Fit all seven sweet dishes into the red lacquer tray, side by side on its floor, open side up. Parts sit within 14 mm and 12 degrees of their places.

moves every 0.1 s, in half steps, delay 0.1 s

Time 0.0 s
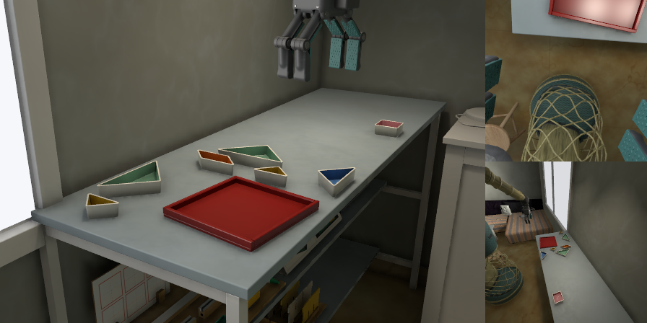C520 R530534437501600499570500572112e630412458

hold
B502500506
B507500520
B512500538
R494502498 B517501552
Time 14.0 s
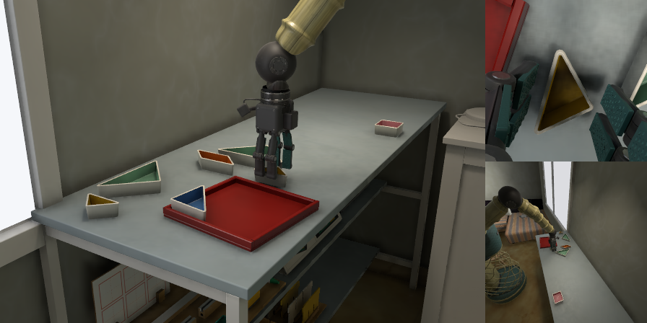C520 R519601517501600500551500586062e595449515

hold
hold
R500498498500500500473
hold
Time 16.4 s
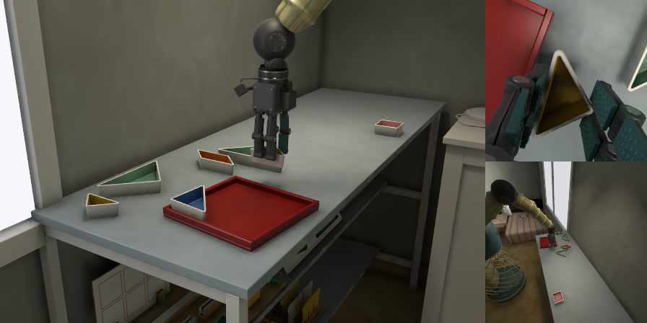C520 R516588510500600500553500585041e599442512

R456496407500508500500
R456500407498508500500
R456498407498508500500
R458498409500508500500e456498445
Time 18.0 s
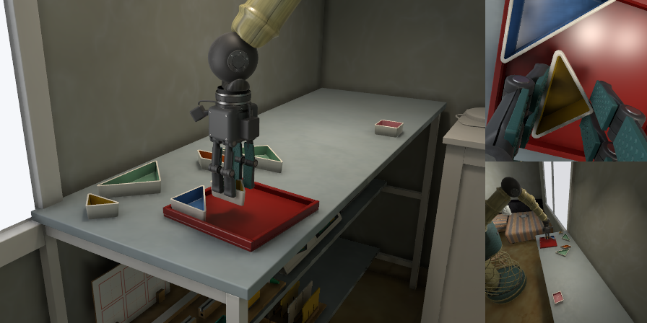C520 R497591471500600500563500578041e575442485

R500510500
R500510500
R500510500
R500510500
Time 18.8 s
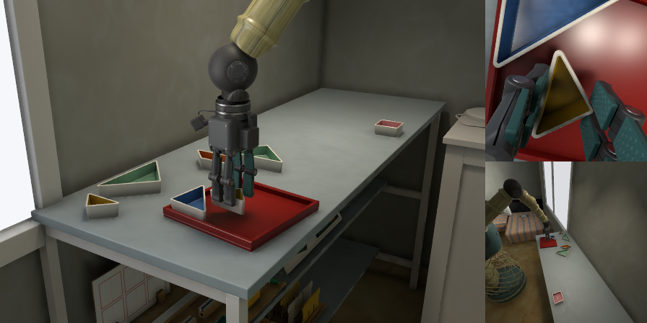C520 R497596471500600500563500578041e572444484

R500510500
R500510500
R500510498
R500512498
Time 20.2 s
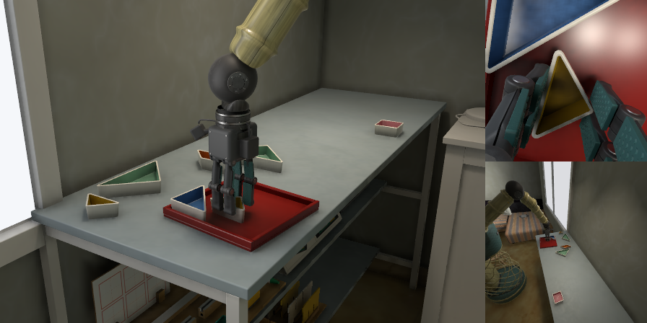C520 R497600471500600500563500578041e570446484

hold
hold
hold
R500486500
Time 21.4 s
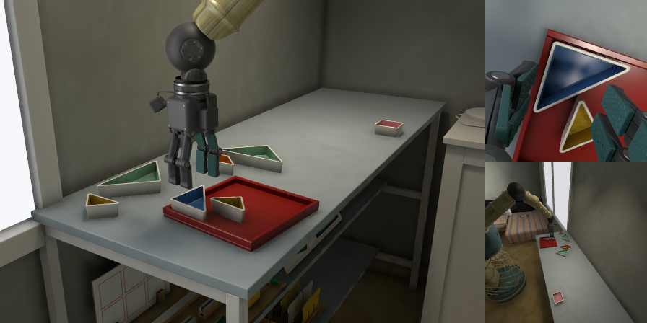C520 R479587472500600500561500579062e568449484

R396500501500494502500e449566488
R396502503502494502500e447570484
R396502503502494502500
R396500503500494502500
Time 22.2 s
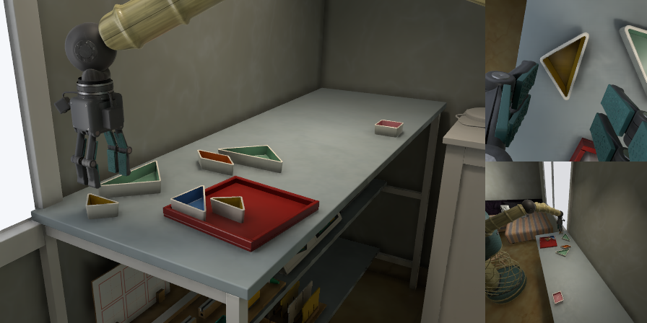C520 R434589473501600500554500584062e546481476

R484528501
R496516500
R500506500
hold
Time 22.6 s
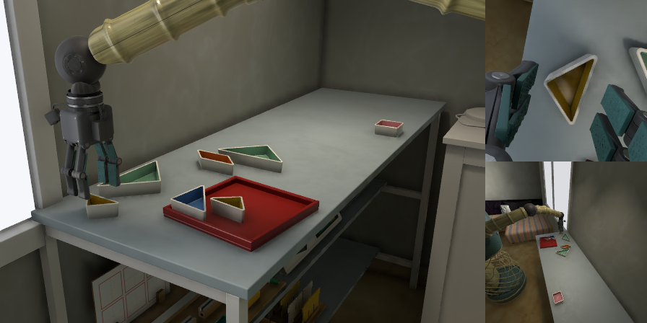C520 R430593473500600500554500584062e542490473

hold
R502512500500498500500
R502526500
R500536500500498500500
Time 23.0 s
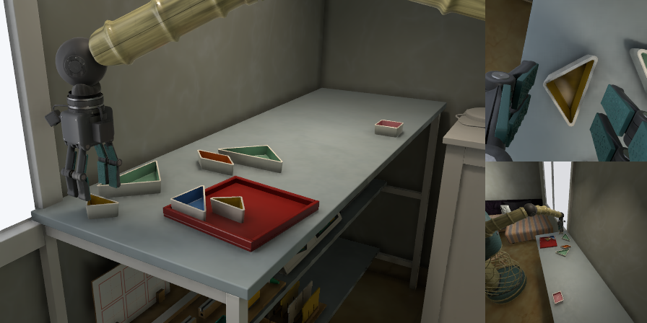C520 R430594474500600500553500585062e542490474

R498536500
R500528500
R500516500e499514508
R500506500e501508508
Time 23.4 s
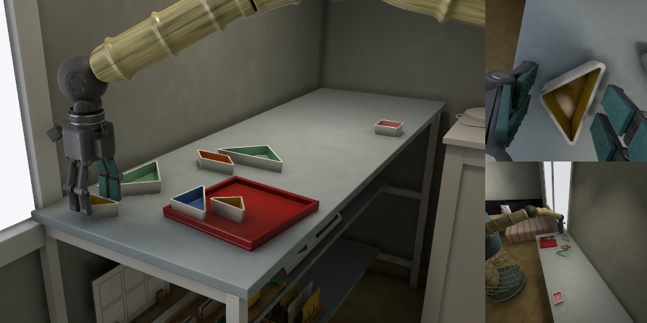C520 R430602474500600500552500585062e540494473

hold
hold
R500500498500500500472
hold
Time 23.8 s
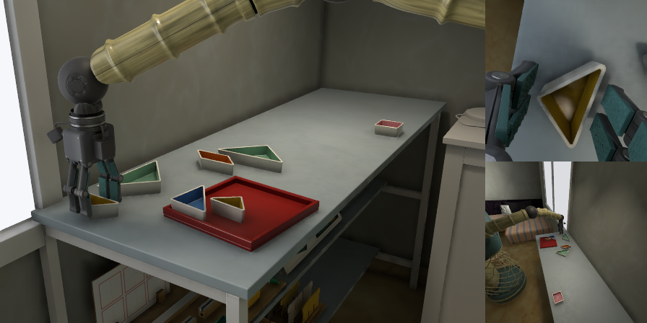C520 R430602474500600500552500585062e541495474

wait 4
R500498500500500500492
hold
hold
hold
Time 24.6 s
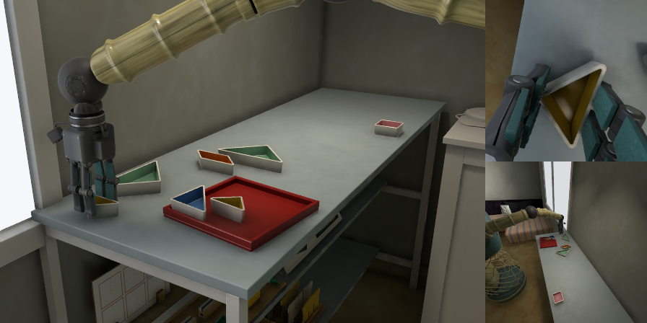C520 R430602474500600500552500585041e541495474

R502480500
R502458500500498500500
R510432503500494500500
R526424508500484500500
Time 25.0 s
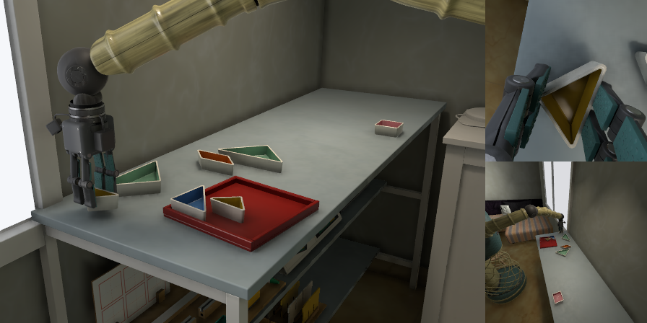C520 R431596474500600500551500586041e541492475

R557442522500466500500
R584470534500448498500
R600490539498438498500e566436581
R603498541498434498500e570450587
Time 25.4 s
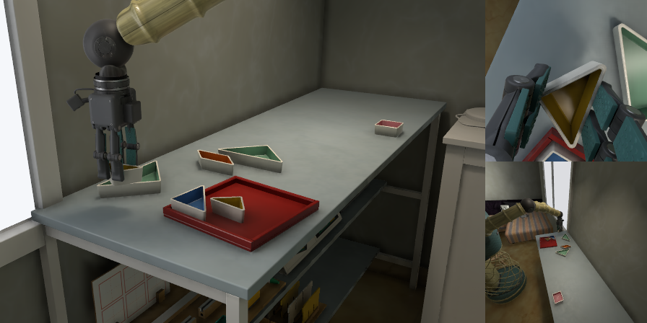C520 R444586479499600501524500597041e550476482

R603500541500434498500e570458583
R603500539500434498500e573464579
R603500539500434498500e575470577
R603502541500434498500e579478578
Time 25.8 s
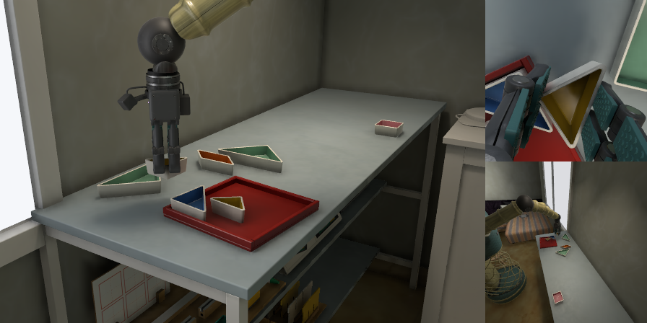C520 R466586487499600500475500597041e566466500

R601502541500436498500e579484576
R598502539500438498500e579490572
R586508534500444498500
R568516527500456498500
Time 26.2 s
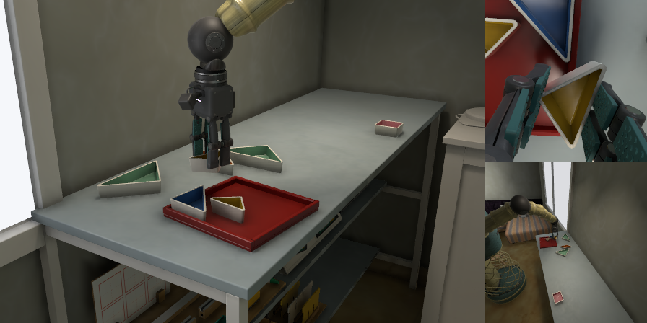C520 R488586496499600500434499575041e584461516

R541522515500474498500
R516522505500490498500
R504514500
hold
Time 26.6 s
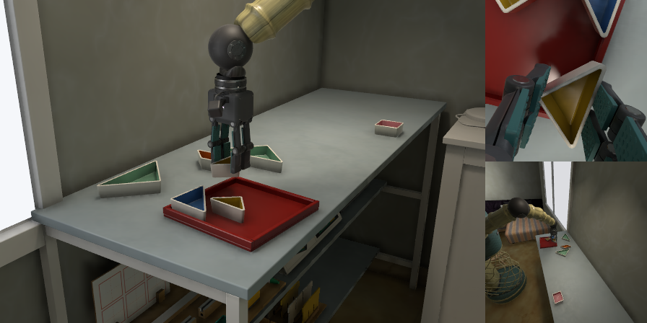C520 R495590498500600499423500563041e591462522

hold
hold
R500500500
R500502500500498500500
R500506500500498502500
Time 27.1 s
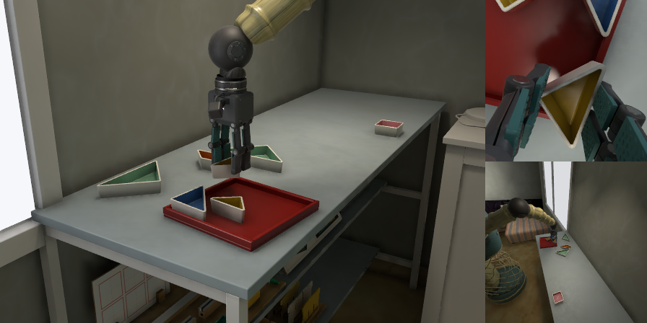C520 R495591499500600500423500563041e590462522

R498510500
R500514500
R500520500
R500524500
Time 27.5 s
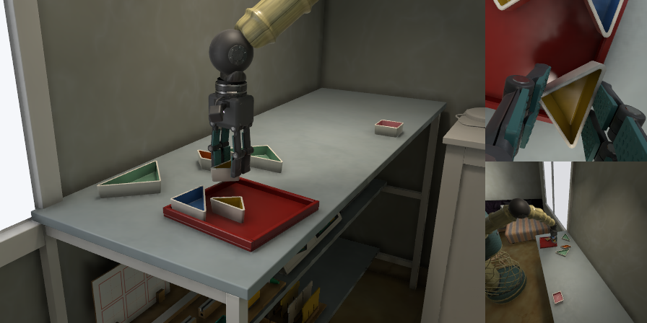C520 R495593499499600499422500563041e590463523

R498524500e492518505
R496522500
R498520502
R498514502
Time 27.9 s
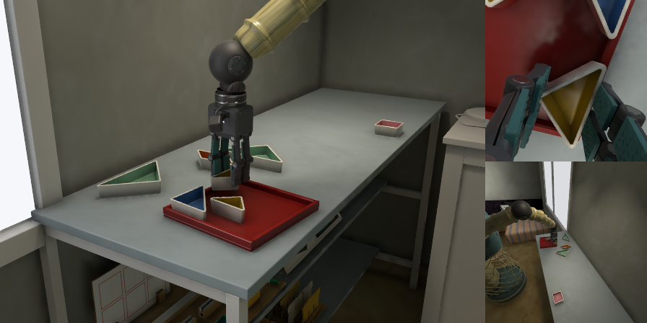C520 R495597499499600499422500563041e588467523

R500508500
hold
hold
R500502500500500500513
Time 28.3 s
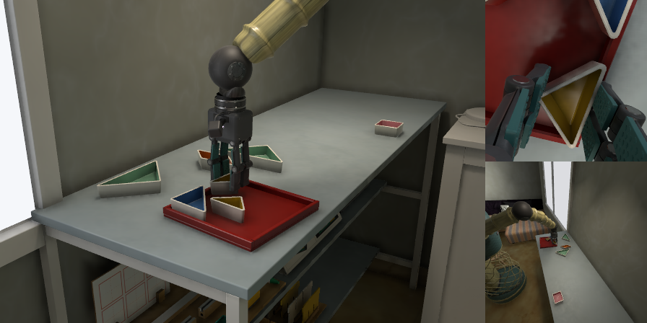C520 R495600499499600499422500563041e587468523

hold
hold
hold
R500488498
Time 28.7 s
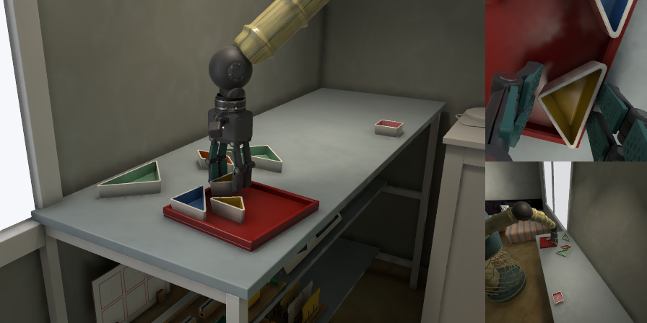C520 R495601499499600499422500563054e587468523

R500472498
R498452506500506500466
R495436516502520500500
R490444529502538500500e515470491
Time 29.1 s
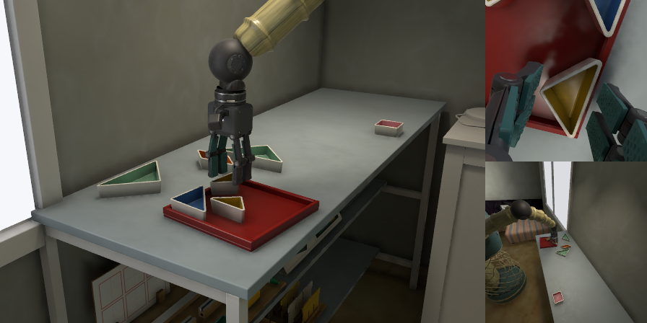C520 R494595500499600499423499564051e589465523

R485470541502552498500e501486490
R484494551502560498500
R482502553502564498500
R483498549502564500500
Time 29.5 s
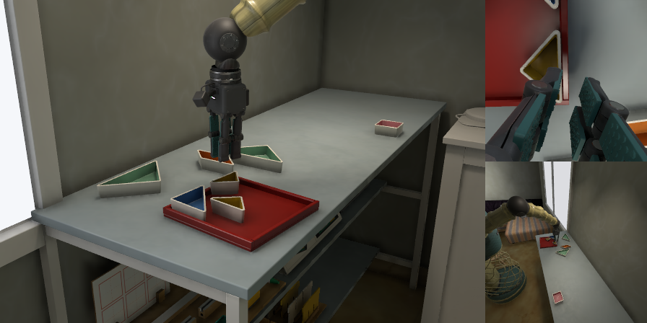C520 R492588508500600501450499587020e590460521

R485496549504564500500e481498485
R484498551504562500500
R482500551504562500500
R482500551506562500500
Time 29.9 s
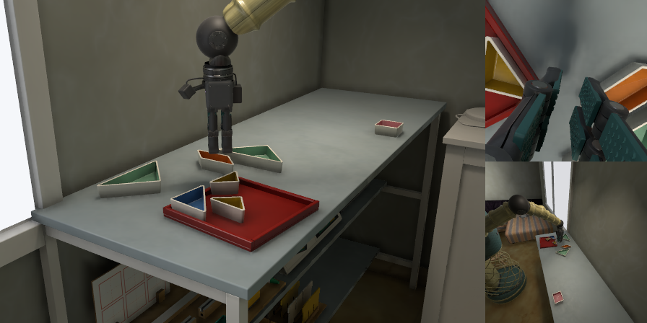C520 R488587519501600503495497600020e586460517

R485500549506562500500
R487506543504556500500e479512486
R487520535504544502500e478518492
R492528526504528502500e480518495
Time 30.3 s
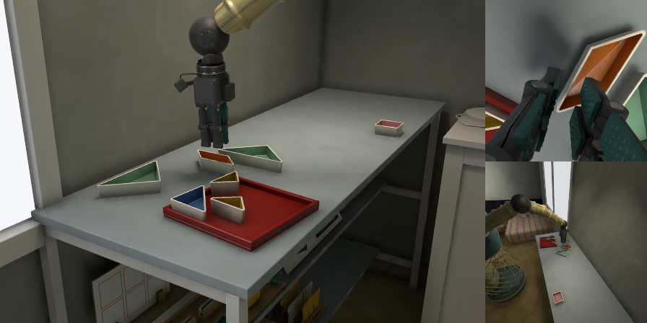C520 R485588530504600505540494592020e581461513

R495524512502514500500
R500518500
hold
hold
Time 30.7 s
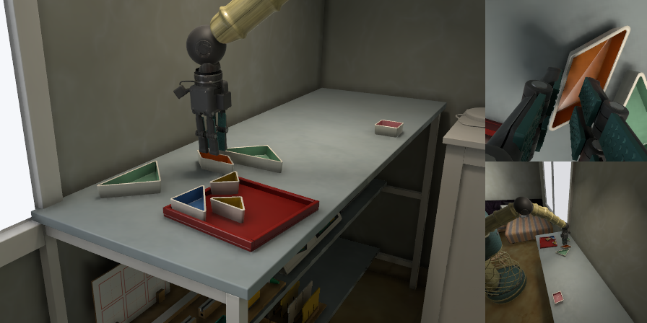C520 R484593533504600506552493585020e577465513

R500498500
hold
R500506500
R500516498
R500526498500498500500
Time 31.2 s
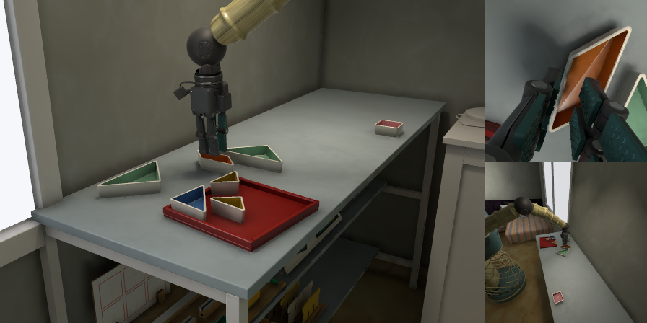C520 R484594533504600506552493585020e577465513

R498532498
R500530500
R500522500
R500510500
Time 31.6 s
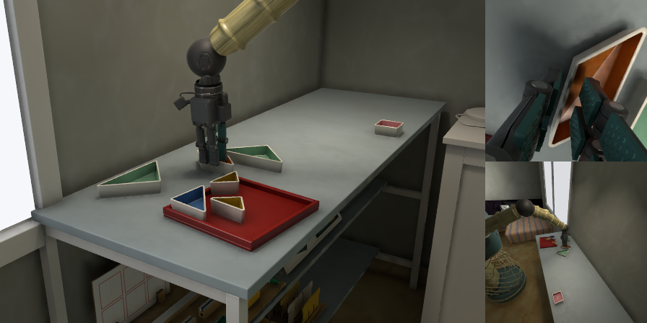C520 R484600533504600506551493586020e575468513

hold
R500500498
R500500498500500500480
R500500500
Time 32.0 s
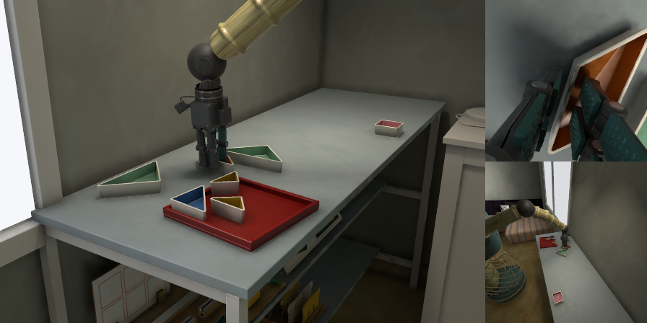C520 R484602533504600506551493586020e575469513

hold
hold
hold
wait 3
R500478498
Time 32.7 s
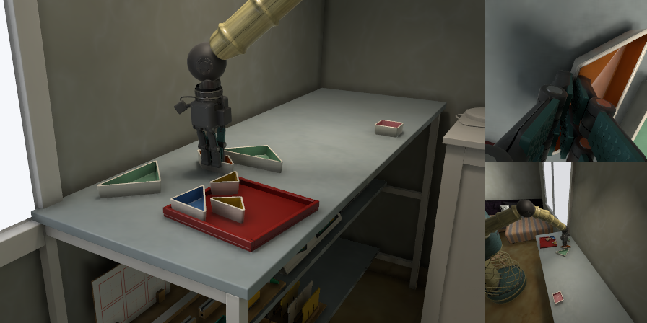C520 R484602533504600506551493586003e575469513

R500456496
R501432486e523460494
R504426470500502500500e523452488
R508444438500504500500e512446471
